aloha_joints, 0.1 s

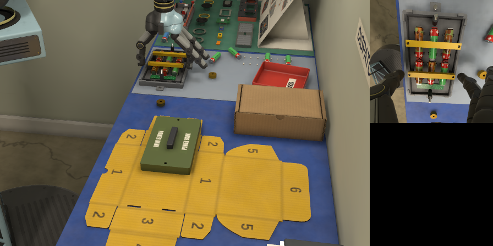R joints -4 35 -7 129 14 16 17, 549 -20 868, 0 0 -100, 84 -54 0, 131, tips 0 -78 176, 30 125 157, 0 76 179, -30 125 157. Torso joints 552. Base. Camera 14 -1348 1610, 34 75 -57, 91 -41 0
[-0.064, 0.614, -0.119, 2.255, 0.250, 0.282, 0.299, 0.86, 0.000, -0.078, 0.176, 0.030, 0.125, 0.157, 0.000, 0.076, 0.179, -0.030, 0.125, 0.157, 0.552, 0.000, 0.000, 0.000]

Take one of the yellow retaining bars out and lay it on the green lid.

[-0.063, 0.617, -0.117, 2.256, 0.251, 0.277, 0.299, 0.86, 0.000, -0.076, 0.176, 0.030, 0.125, 0.157, 0.000, 0.075, 0.178, -0.030, 0.125, 0.157, 0.552, 0.000, 0.000, 0.000]
